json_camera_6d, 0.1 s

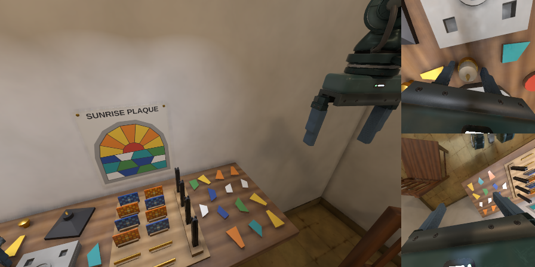R 279 8 311, 0 89 46, -100 3 -6, 110. L -553 379 400, -1 89 46, -15 45 -88, 60. Base. Head -4 27. Camera 543, 0 -89 -46
{"right": {"position": [0.279, 0.008, 0.311], "rotation": [0.070, 0.457, -0.887, -0.998, 0.032, -0.063], "gripper": 0.110}, "left": {"position": [-0.553, 0.379, 0.400], "rotation": [0.988, 0.075, -0.134, -0.154, 0.454, -0.878], "gripper": 0.060}, "base": [0.000, 0.000, 0.000], "head": [-0.070, 0.476]}

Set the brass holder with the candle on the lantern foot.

{"right": {"position": [0.279, 0.008, 0.311], "rotation": [0.070, 0.457, -0.887, -0.998, 0.032, -0.063], "gripper": 0.110}, "left": {"position": [-0.553, 0.380, 0.401], "rotation": [0.988, 0.076, -0.135, -0.155, 0.455, -0.877], "gripper": 0.060}, "base": [0.000, 0.000, 0.000], "head": [-0.070, 0.476]}
